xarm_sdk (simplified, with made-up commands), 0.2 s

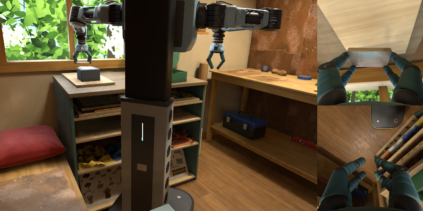R 400 -229 1002, -1 0 -100, 0 100 0, 19, tips 19 -18 131, 19 18 131, -19 18 131, -19 -18 131. L 433 712 964, 24 19 -95, -62 78 0, 84, tips 19 49 131, 19 -51 131, -19 -42 132, -19 40 132. Base. Camera -1044 -346 1180, 91 29 -29, 31 -95 4
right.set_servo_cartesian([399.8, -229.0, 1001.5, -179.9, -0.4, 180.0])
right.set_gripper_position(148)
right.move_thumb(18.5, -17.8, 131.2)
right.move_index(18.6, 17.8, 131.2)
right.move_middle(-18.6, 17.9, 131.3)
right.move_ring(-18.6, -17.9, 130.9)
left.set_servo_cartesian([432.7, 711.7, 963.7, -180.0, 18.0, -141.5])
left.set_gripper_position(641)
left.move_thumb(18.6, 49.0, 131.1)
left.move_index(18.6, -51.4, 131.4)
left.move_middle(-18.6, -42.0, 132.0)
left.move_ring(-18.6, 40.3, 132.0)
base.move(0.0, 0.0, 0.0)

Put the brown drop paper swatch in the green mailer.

right.set_servo_cartesian([400.0, -228.9, 1001.5, -180.0, -0.4, 180.0])
right.set_gripper_position(152)
right.move_thumb(18.5, -17.8, 131.5)
right.move_index(18.6, 18.3, 131.6)
right.move_middle(-18.6, 17.7, 131.4)
right.move_ring(-18.6, -18.4, 131.3)
left.set_servo_cartesian([433.3, 711.5, 978.5, -180.0, 17.9, -141.5])
left.set_gripper_position(530)
left.move_thumb(18.6, 34.8, 131.3)
left.move_index(18.6, -29.5, 131.5)
left.move_middle(-18.6, -33.2, 132.0)
left.move_ring(-18.6, 32.3, 132.0)
base.move(0.1, -0.1, 0.0)
